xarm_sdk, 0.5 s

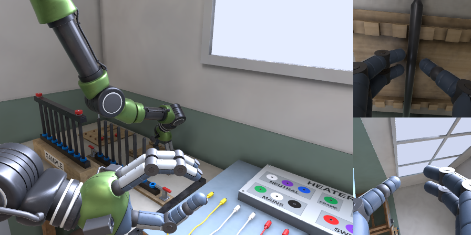R 405 -221 423, 97 0 25, -25 0 97, 30, tips 0 -24 146, 12 23 147, -12 23 147. L 393 569 41, 0 0 -100, -71 71 0, 18, tips 0 18 145, 12 -17 146, -12 -17 147. Base. Camera 357 -504 619, 8 94 -34, 100 -8 3
right.set_servo_cartesian([404.6, -220.5, 422.5, 75.3, 0.0, 89.8])
right.set_gripper_position(202)
right.move_thumb(0.0, -24.2, 145.7)
right.move_index(11.5, 22.9, 146.7)
right.move_middle(-11.5, 22.9, 146.7)
left.set_servo_cartesian([392.7, 568.7, 41.0, -180.0, 0.1, -135.1])
left.set_gripper_position(122)
left.move_thumb(0.0, 18.1, 145.3)
left.move_index(11.5, -17.0, 146.2)
left.move_middle(-11.5, -17.2, 146.6)
base.move(0.0, 0.0, 0.0)

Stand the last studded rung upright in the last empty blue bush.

right.set_servo_cartesian([404.8, -220.5, 422.5, 75.3, 0.0, 89.8])
right.move_thumb(0.0, -24.5, 145.8)
right.move_index(11.5, 23.2, 146.8)
right.move_middle(-11.5, 23.2, 146.8)
left.set_servo_cartesian([392.1, 569.3, 29.2, -180.1, 0.1, -135.2])
left.set_gripper_position(115)
left.move_thumb(0.0, 16.3, 145.4)
left.move_index(11.5, -15.6, 146.1)
left.move_middle(-11.5, -15.4, 146.6)
